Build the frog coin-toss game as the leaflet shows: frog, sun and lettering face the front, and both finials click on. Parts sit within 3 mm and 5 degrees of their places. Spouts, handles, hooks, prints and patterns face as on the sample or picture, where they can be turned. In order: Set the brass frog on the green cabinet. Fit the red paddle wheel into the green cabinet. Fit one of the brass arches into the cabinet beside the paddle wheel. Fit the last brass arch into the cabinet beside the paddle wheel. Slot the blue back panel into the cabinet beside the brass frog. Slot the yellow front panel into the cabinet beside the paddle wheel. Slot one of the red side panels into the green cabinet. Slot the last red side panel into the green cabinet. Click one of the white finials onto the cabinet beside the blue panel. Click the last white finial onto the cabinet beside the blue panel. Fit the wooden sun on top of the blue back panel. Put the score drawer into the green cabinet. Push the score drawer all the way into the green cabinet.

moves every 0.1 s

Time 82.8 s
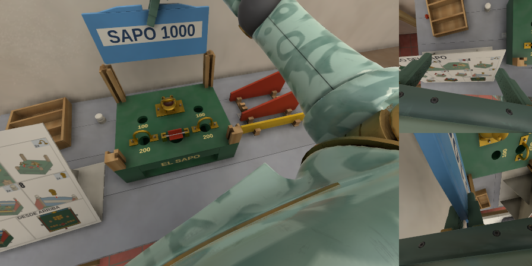C555 R463552384458590488526499403009e531530340 L393538290477590537597525500110e376523214 E466554

R501504499
R500505499
R501504499
R503504500
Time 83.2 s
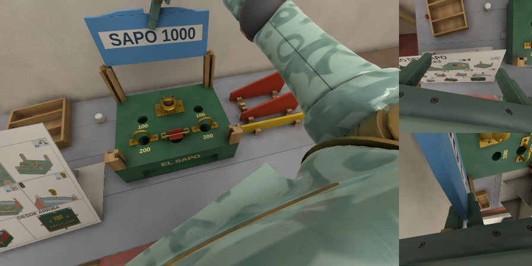C555 R463554384458590488526500403009e532532341 L393538290477590537597524500110e376523214 E466554

R504504500
R502505500
R500504499500500499500
R498503499500500497500
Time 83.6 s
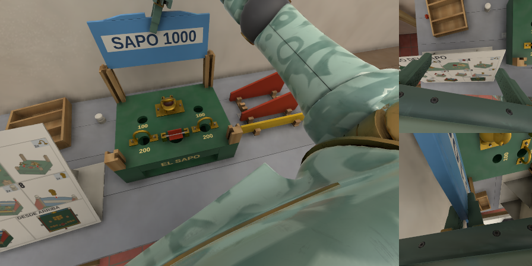C555 R464557384459590488526499403009e533533341 L393538290477590537597525500110e376523214 E466554

R498502499
R499501498
R500500498501500499500
hold
